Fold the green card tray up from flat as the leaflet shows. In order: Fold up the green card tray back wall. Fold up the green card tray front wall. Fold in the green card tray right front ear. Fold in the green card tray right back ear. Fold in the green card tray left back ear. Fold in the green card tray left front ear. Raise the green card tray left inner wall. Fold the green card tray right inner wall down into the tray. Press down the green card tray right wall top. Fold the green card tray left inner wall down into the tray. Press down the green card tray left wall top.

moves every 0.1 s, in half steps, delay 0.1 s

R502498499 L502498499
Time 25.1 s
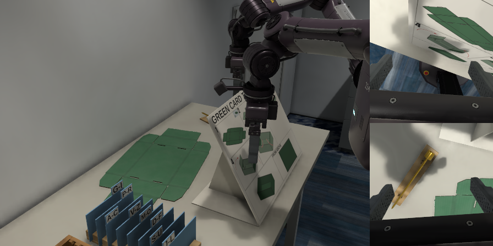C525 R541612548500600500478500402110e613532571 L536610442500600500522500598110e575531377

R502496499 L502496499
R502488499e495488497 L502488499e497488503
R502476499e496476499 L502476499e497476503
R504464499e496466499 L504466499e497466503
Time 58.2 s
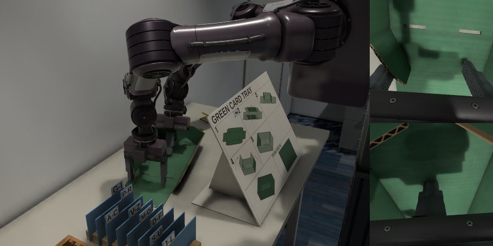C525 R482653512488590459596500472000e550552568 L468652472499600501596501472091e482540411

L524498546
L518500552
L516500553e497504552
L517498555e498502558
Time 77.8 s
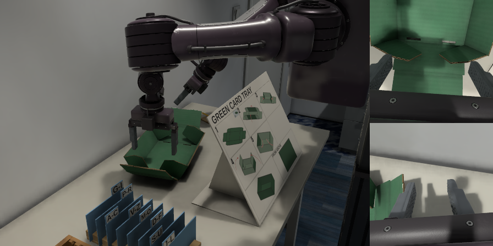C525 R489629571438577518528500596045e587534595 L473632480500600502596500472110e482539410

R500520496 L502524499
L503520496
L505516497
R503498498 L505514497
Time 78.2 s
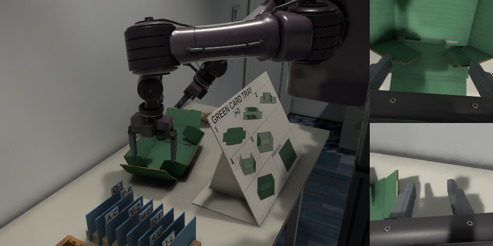C525 R489634571438576518528500596045e586538595 L472637479500600500596500472110e482540411

hold
L503512498
hold
hold
hold
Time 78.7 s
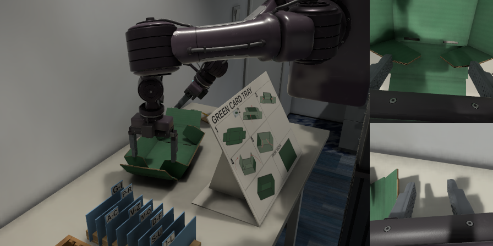C525 R489634571438576518528500596045e586538595 L472637479500600500596500472110e482541411

hold
R501498497
R500496496
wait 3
R499498498 L507514505500500500460
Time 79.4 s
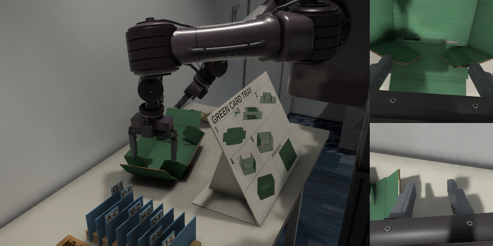C525 R489634571438576518528500596045e586538595 L472637479500600500596500472110e482541411

R497494490 L510516510500500500460
R488480458 L510518513500500500460
R480464427 L508522509501500502460
R475464415 L506522503501500502460
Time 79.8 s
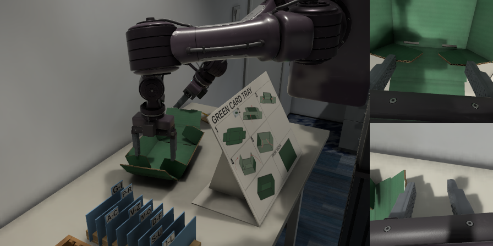C525 R488632567438576518528500596044e584538594 L473637481500600499596499472092e481541414

R476470417 L505522497500500500460
R479480418e434500468 L504518495500500500473
R480490424e434502464 L504512495
R485504440 L503508498
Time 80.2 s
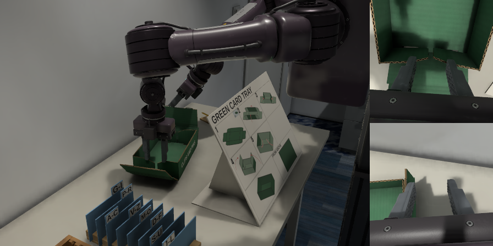C525 R482625549438576518528500596045e571538589 L473641482500600500596500472038e481543415

R490516457
R493524467
R492528470
R494536473
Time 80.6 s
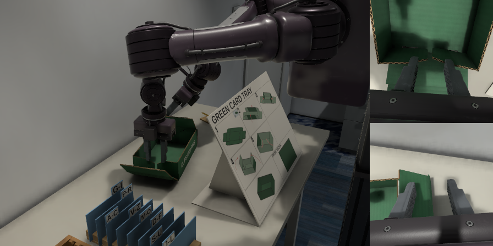C525 R479628538438576518528500596045e562541583 L474641482500600500596500472036e482543415

R496542481
R499546489
R500546496
R501544497
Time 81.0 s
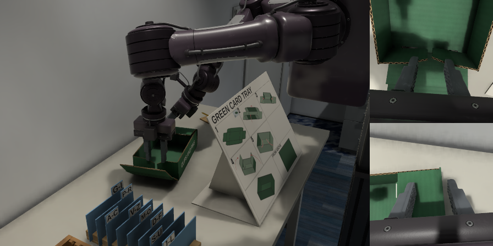C525 R478637534438576518528500596045e558546579 L474641482500600500596500472036e481543415

R501542497 L501508497
R502526499
hold
L501508497501498502500
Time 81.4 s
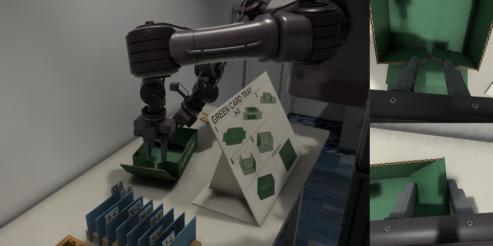C525 R478644533438576518528500596045e557550577 L474641482501600500596499472037e481543415

hold
hold
R503504505500500500463 L503502498
R506510510 L504498500
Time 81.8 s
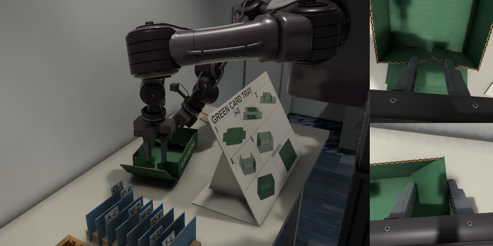C525 R478645533438576518528500596045e557550577 L474641482501600500596499472037e482543414

R506510515 L504496500
R506508515 L504494500
R506504510
R505500504
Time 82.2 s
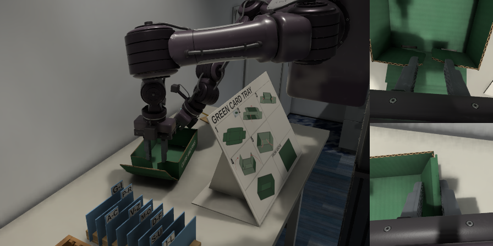C525 R479647536438576518528500596017e558550578 L474640482500600500596500472036e482542414

R504500503
R501498502502500499497
R501496502
R501494502
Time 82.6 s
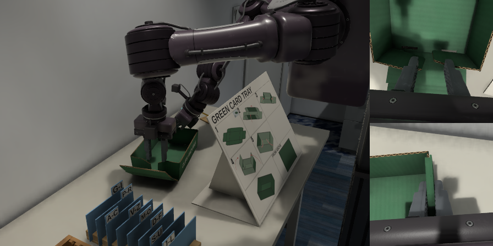C525 R479647537438576518528500596009e559549579 L474640482500600500596500472036e482542414

L503500501
R502496499
hold
hold
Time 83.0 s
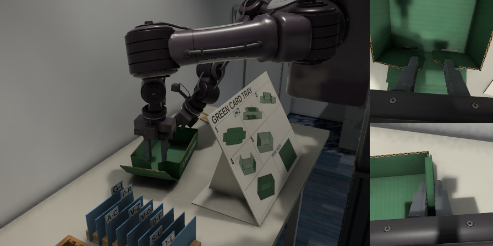C525 R479646537438576518528499596009e559549579 L474640482500600500596500472036e482542414

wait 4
R503498498
hold
hold
hold
R502506499
R502514499
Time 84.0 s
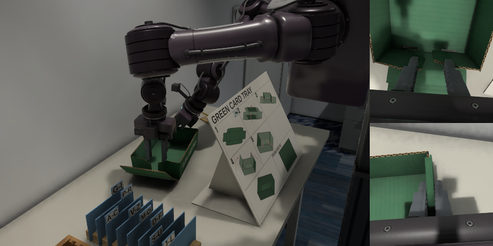C525 R479646537438576519528499596009e559549579 L474640482500600500596500472036e482542414

R503516501
R504522500
R504530500
R504538500499500498504
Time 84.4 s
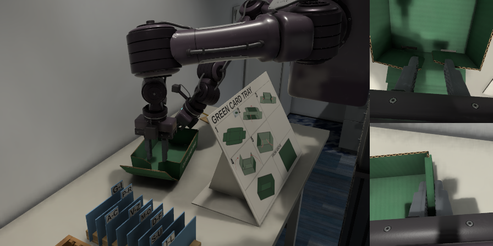C525 R479647537437576519528500596009e559550578 L474640482500600500596500472036e482542414

R503540501
R504542503499500498500
R504538503500500500506
R504534503501500502504
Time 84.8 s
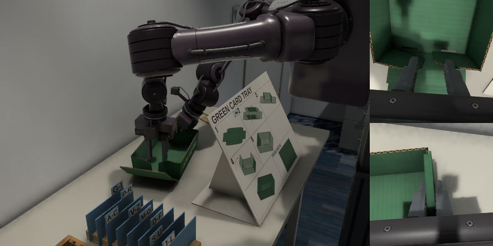C525 R479649536440578518528500596010e558551578 L474640482500600500596500472036e482542415

hold
hold
hold
hold
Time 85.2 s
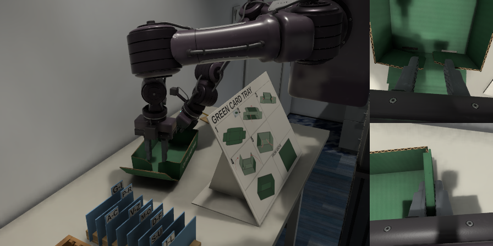C525 R479650536441579517528500596010e558551577 L474640482500600500596500472036e482543415

hold
R501526502503500510510 L501470502500500500464
R499524503503500510508 L500442500498506501500e497458499
Re491502491 L491442489497530506500e501442497
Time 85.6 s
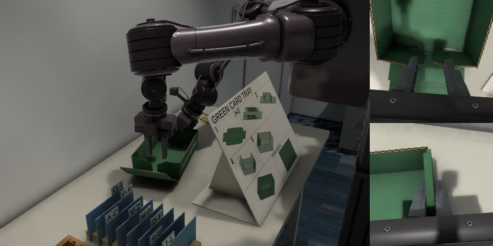C525 R479650536441579517528500596010e558551577 L474635482500600500596500472036e481542414

L485456474493556513500e503448489
L479470463490570515500
L475478459490574515500
L471482461491574517500
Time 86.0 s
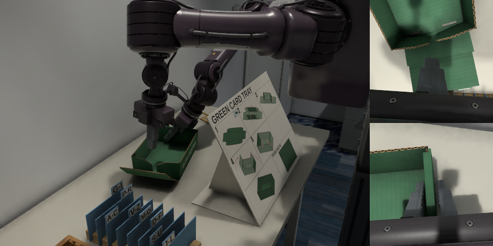C525 R479650536442580517528501596018e557551577 L471627475489599497574506433000e482531411

R500522504 L468486463491574517500
L463488463491574517500
L462492464491574517500
R500518504 L463496466491574517500
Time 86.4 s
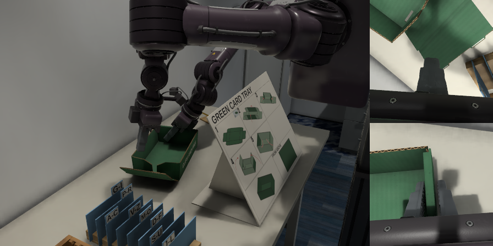C525 R479650536442580517528501596018e557551577 L463624467476597501526507404000e485527401

R500516504 L465502467491572517500
R500512504 L473518460493558513500
R500510504 L480534456496540509500
R499510503 L489546472497520506500
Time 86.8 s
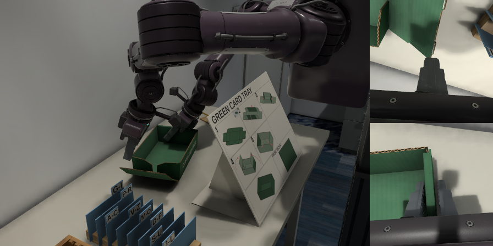C525 R479650536441579517528500596018e558551577 L456626458468594509478502403000e490529387

L498550492
L502532503
R502512503 L502510503500500500500
hold
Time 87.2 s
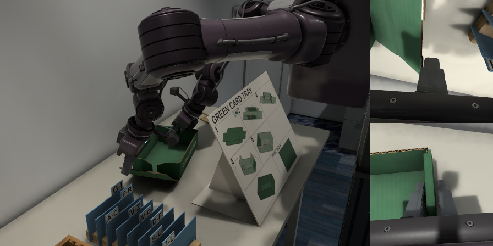C525 R479650536441579517528500596018e558550578 L455635456467594509472500404000e491533385

hold
hold
hold
L502498503
hold
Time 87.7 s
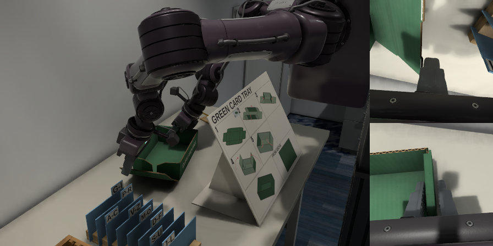C525 R479649536440578517528500596018e558550578 L455635456467594510472500404000e491533385

hold
hold
L502504495500500500540
L503506494500500500540
L511490524501500506540
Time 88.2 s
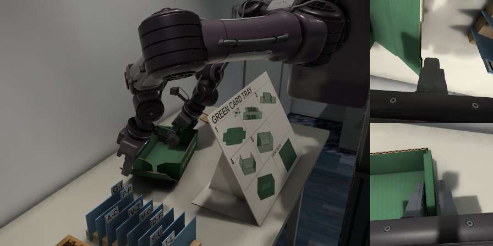C525 R479650536440578517528500596018e558550578 L455635455467594510472500404000e491533385

L519470558504500511540
L523464565505502513533
L517466550503500514500
L514472541503500514500
